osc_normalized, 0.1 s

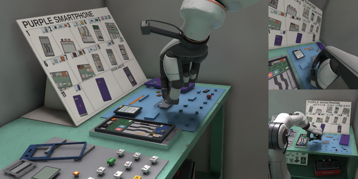R 590 -73 812, 12 4 -99, 54 -84 3, 0, tips 25 51 155, 26 80 157, 9 61 101, -14 58 90, -31 56 81. Base. Camera 281 654 1098, 47 -83 -30, -88 -47 -5

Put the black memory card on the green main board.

[0.033, 0.048, 0.000, -0.001, 0.004, 0.108, 1.00, 0.000, 0.000, 0.000, 0.000, 0.000, 0.000, 0.000, 0.000, 0.000, 0.000, 0.000, 0.000, 0.000, 0.000, 0.000, 0.000, 0.000, 0.000]
